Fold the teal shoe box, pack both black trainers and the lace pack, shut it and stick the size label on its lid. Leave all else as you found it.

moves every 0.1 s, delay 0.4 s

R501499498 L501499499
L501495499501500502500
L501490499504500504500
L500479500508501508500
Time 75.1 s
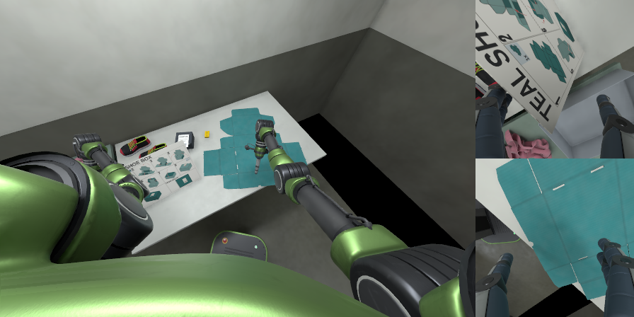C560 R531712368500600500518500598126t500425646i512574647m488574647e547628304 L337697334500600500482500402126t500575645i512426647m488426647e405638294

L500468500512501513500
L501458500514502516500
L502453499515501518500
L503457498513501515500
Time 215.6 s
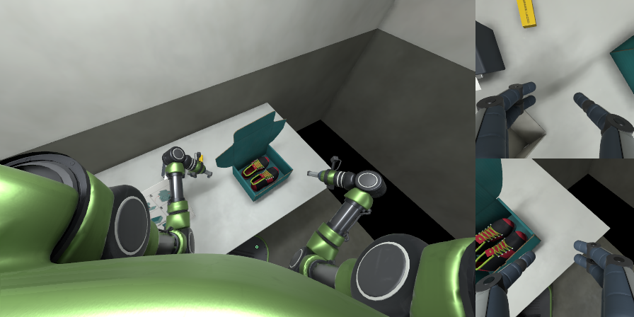C560 R596674331506585553599500489059t500461645i512537647m488537646e559659238 L449706345502600509599499488058t500538646i512463647m488463647e448659258

L486515554500494501500
L491511538
L495505521501499500500
hold
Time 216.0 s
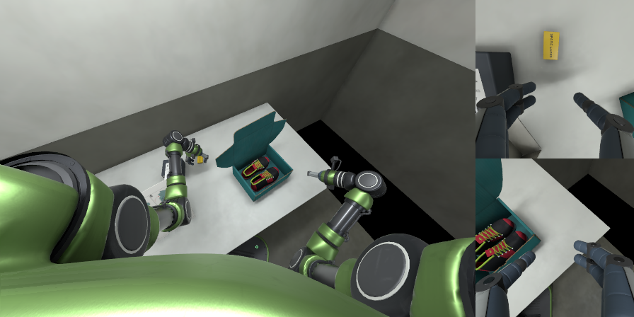C560 R596674330506585553599500489059t500461645i512537647m488537646e558659238 L441712370501600500600499509058t500538646i512463647m488463647e442654284

hold
hold
hold
hold
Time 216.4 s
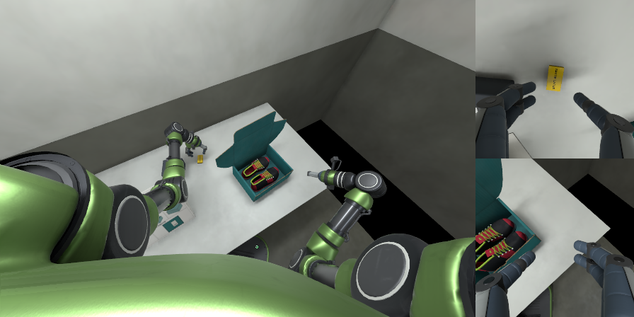C560 R596674330506585553599499489059t500461645i512537647m488537646e558659237 L437716385500600499599500515058t500538646i512463647m488463647e439647299

hold
L501500499
hold
hold
L501506498500501500500
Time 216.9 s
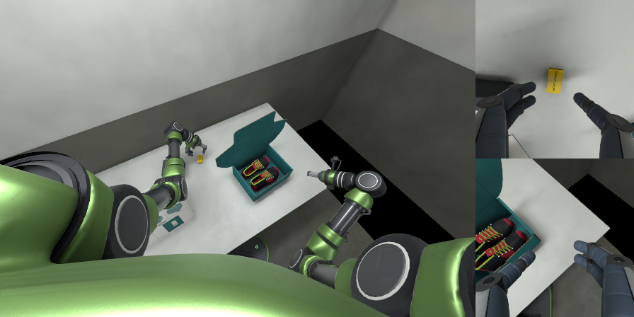C560 R596674330506585553599500489059t500461645i512537647m488537646e558659237 L436716386500600500599500515058t500538646i512463647m488463647e438647300

L501514498
L501526497500502500500
L500533498500502500500
L500535497500502500500
L500530498
L500522498
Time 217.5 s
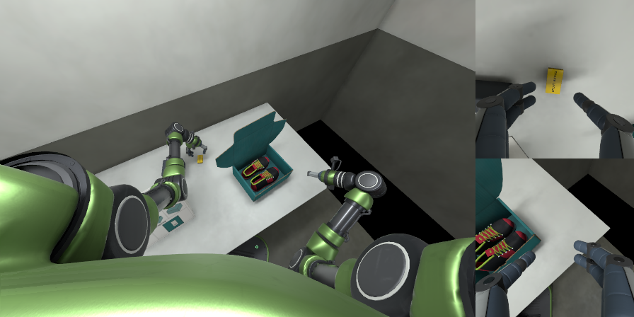C560 R596674330506585553599500489059t500461645i512537647m488537646e558659237 L437718386500600500599500514058t500538646i512463647m488463647e438647300

L500514499501501500500
L500507499
hold
hold
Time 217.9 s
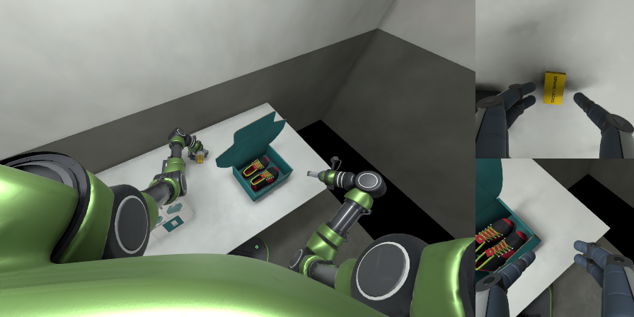C560 R596674330506585553599500489059t500461645i512537647m488537646e558659237 L437730385500600499599500512058t500538646i512463647m488463647e437645304

hold
Lt500495500i500505500m500505500
hold
Lt500495500i500505500m500505500
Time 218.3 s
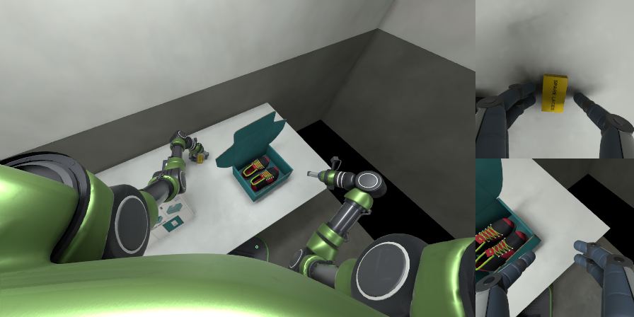C560 R596674330506585553599500489059t500461645i512537647m488537646e558659237 L437734385500600500599500511058t500538646i512463647m488463647e437643306

Lt500495500i500505500m500505500
Lt500495500i500505500m500505500
Lt500495500i500505500m500506500
Lt500494500i500506500m500506500
Lt500494500i500506500m500506500
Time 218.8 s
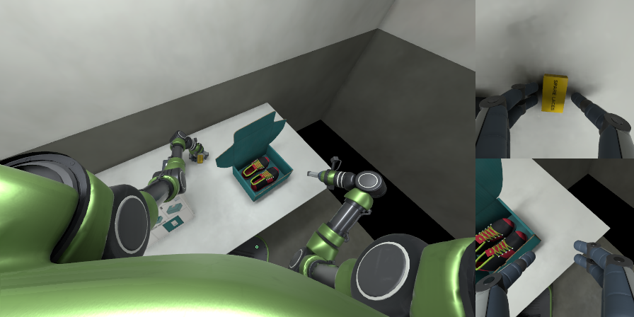C560 R596674330506585553599500489059t500461645i512537647m488537646e558659237 L437734385500600500599500511050t500534646i512467647m488467647e437643306

Lt500494500i500506500m500506500
Lt500494500i500506500m500506500
Lt500497499i500502499m500502499
Lt500494498i500504498m500504498
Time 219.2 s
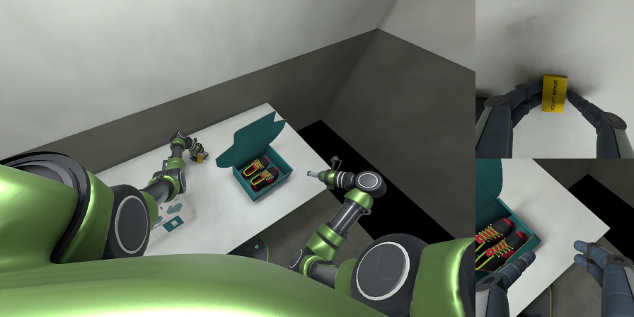C560 R596674330506585553599500489059t500461645i512537647m488537646e558659237 L437734385500600500599500511038t500528646i512473647m488473647e437643306

Lt500491496i500506497m500507497
Li500507498
Lt500491497m500508498
Li500507498
Lt500492498
hold
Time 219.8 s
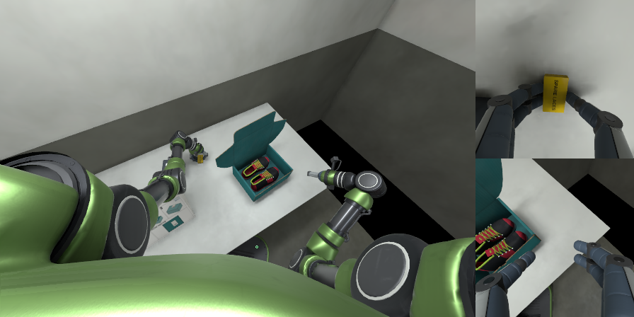C560 R596674330506585553599500489059t500461645i512537647m488537646e558659237 L437734385500600500599500511031t500524645i512476646m488476647e437643306

hold
L500494499
L500487498
L501475494
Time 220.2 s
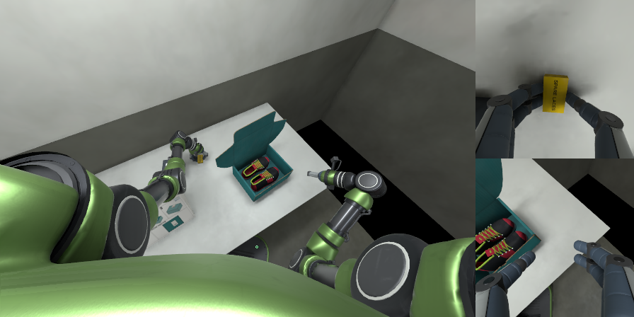C560 R596674330506585553599500489059t500461645i512537647m488537646e558659237 L437734385500600500599500511030t500524645i512476646m488477646e437643306

L503464486
L505452474
L507445462
L510442452
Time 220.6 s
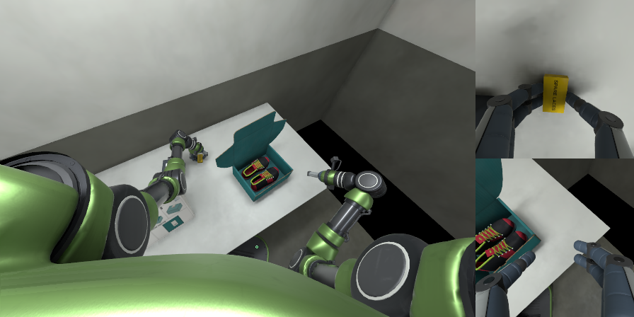C560 R596674330506585553599499489059t500461645i512537647m488537646e558659237 L437732385500600500599500511030t500524645i512476646m488477646e437644305

L513444446
L517449441
L521456437
L526466433
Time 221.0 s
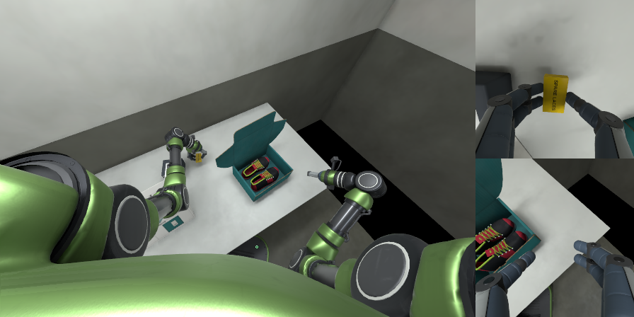C560 R596674330506585553599499489059t500461645i512537647m488537646e558659237 L439716376500600501599500511030t500524645i512476646m488477646e440651292

L530476431500499500500
L536489431499497500500
L541499432499494500500
L546507436498490499500
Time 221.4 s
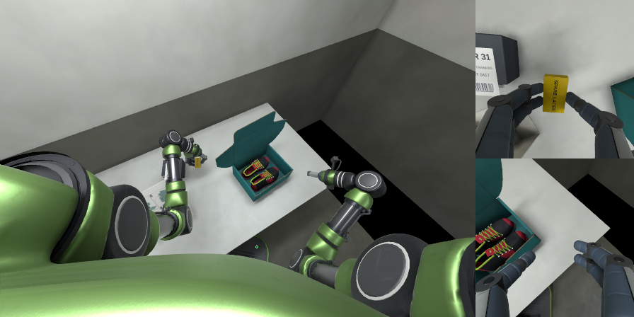C560 R596674330506585553599500489059t500461645i512537647m488537646e558659238 L444699357500600501599500511030t500524645i512476646m488477646e445657273

L551512441499487499500
L557513452499484499500
L563512464500483500500
L568507482500483499500
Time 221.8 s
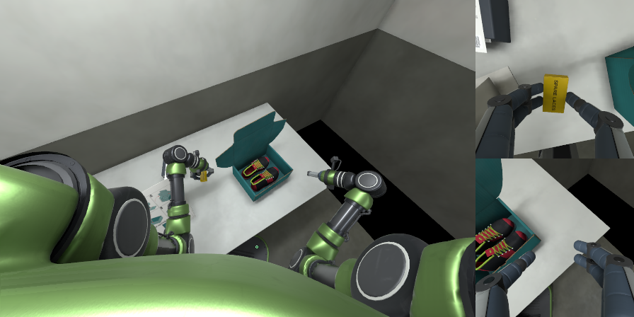C560 R596674330506585553599500489059t500461645i512537647m488537646e558659238 L457695334499600501599500516030t500524645i512476646m488477646e449659250

L571502499501483499500
L572497517501484499500
L572494530501484499500
L569492541500487499500
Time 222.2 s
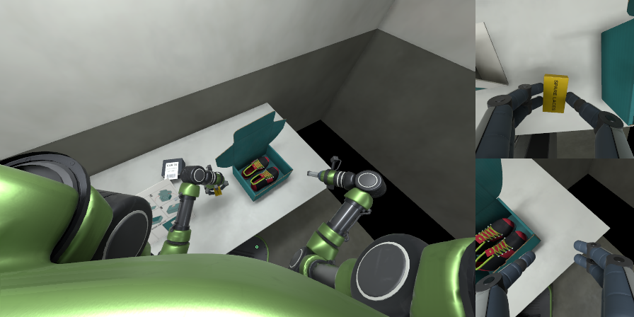C560 R596674331506585553599500489059t500461645i512537647m488537646e558659238 L477699318499600499594501534030t500524645i512476646m488477646e444655230

L566492547500491499500
L561494551500495499500
L557496554
L553498554
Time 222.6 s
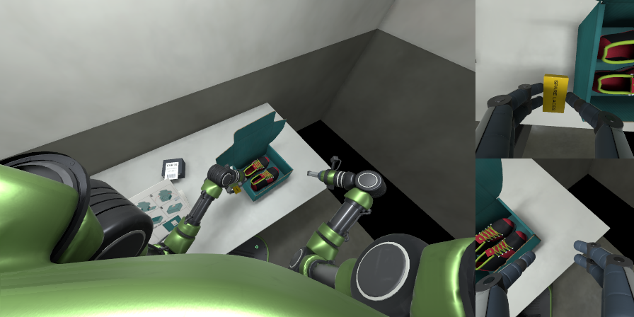C560 R596674331506585553599499489059t500461645i512537647m488537646e559659238 L501699324499600500586501551030t500524645i512476646m488477646e439657241

L547499553
L537500543501500499500
L526500531
L514500516
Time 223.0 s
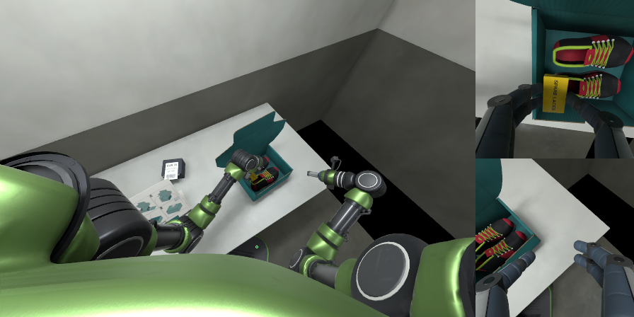C560 R596674330506585553599500489059t500461645i512537647m488537646e558659238 L522697342499600499583501556030t500524645i512476646m488477646e454658263

hold
hold
hold
hold
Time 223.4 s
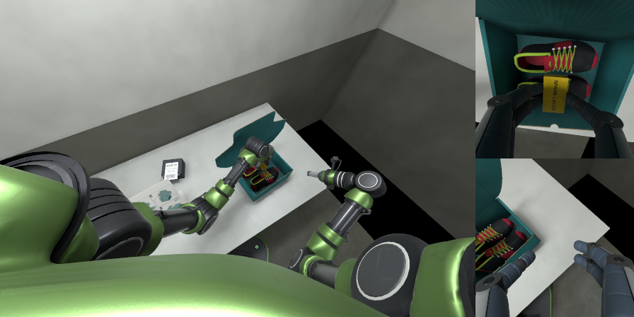C560 R596675330506585553599500489059t500461645i512537647m488537646e558659237 L535698356500600499583501556030t500524645i512476646m488477646e466654278

hold
hold
L498499499
hold
